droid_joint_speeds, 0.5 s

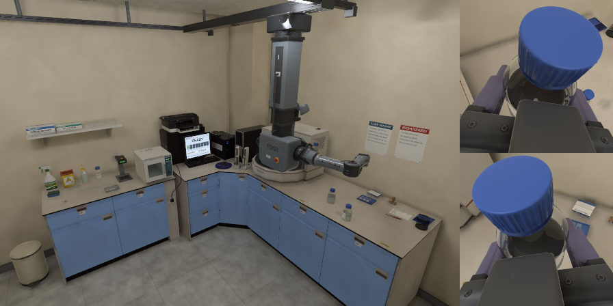R joints 43 93 -45 113 -28 13 84, 545 -391 1278, 71 50 -50, 57 -82 0, 72. L joints 33 12 -14 118 -80 -53 78, 551 33 1257, 68 -54 -49, -63 -78 -1, 73. Torso joints 581. Base. Camera -1474 -1363 2124, 54 76 -35, 81 -58 0

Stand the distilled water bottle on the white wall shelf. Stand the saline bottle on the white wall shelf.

[0.47, -0.49, 0.34, 0.07, -0.84, -0.16, 0.18, 0.34, 0.82, 0.60, -0.41, 0.01, -0.08, 0.65, 0.80, 0.32, -0.001, 0.000, 0.000, 0.000]
